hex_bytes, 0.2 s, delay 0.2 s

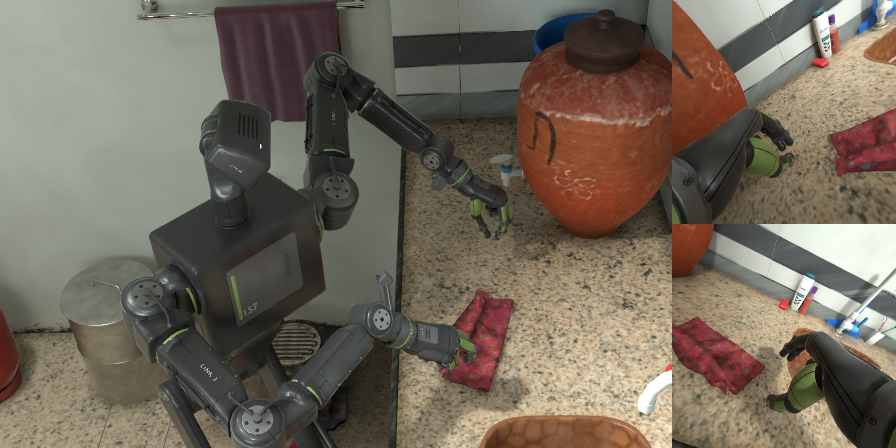R 77 1413 1304, 17 95 26, 98 -14 -12, 64, tips 15 7 125, 24 86 125, 6 87 125, -10 40 66, -22 40 59. L 215 1422 1677, 9 97 -23, -96 14 23, 8, tips 15 -35 124, 24 -59 125, 7 -58 125, -10 -40 66, -22 -39 60. Camera 2413, -6 63 77, 100 10 0

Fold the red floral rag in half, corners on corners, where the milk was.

8597FF8637D97DE7E08DD7FF88C80080475F7F68027688038008008008008008008727F885B7CF7E8814E90800800800800800800800800800800800800800800800
